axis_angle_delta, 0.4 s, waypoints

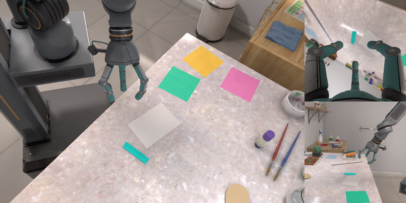R 253 -345 155, -7 -52 -85, 91 32 -27, 66, tips 0 -41 146, 36 21 146, -36 20 146. Camera 186 -738 741, 20 50 -84, 97 -25 7

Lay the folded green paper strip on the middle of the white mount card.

position: -0.5 -2.1 -1.4; rotation: 0.07 -0.68 -0.73 27.6; gripper: 6.6; thumb: 0.0 0.0 0.0; index: 0.0 0.0 0.0; middle: 0.0 0.0 0.0
